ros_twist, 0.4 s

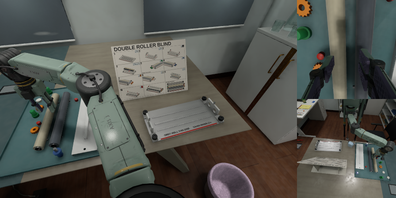R 670 500 842, 0 -1 -100, 24 -97 0, 43. Base. Head 2 45. Camera 237 3 1343, 71 2 -70, 3 -100 0

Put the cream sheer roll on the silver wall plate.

twist: {linear: {x: -0.014, y: 0.038, z: 0.001}, angular: {x: 0.00, y: -0.01, z: 0.03}}
gripper: {position: 0.043}
cmd_vel: {linear: {x: 0.000, y: 0.000}, angular: {z: 0.000}}
head: {pan: 0.00, tilt: 0.00}
